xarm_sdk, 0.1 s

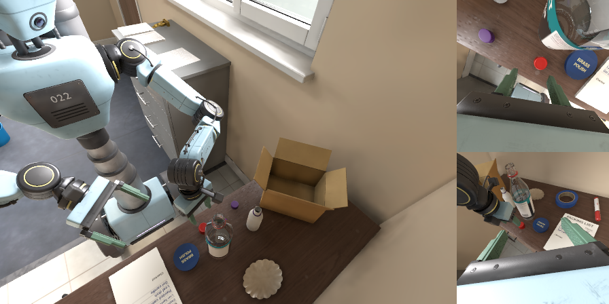R 487 29 214, 62 57 -54, 68 -73 0, 110. L 512 199 78, 16 5 -99, 30 -95 0, 60. Camera 777 94 722, -51 39 -77, 58 82 4
right.set_servo_cartesian([487.3, 29.2, 213.6, -179.7, -57.2, 42.5])
right.set_gripper_position(850)
left.set_servo_cartesian([512.2, 199.4, 77.5, -179.9, -9.6, 17.4])
left.set_gripper_position(466)

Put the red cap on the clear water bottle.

right.set_servo_cartesian([493.6, 31.1, 190.0, -180.7, -64.3, 48.3])
left.set_servo_cartesian([524.2, 184.7, 60.9, -179.8, -10.4, 16.2])
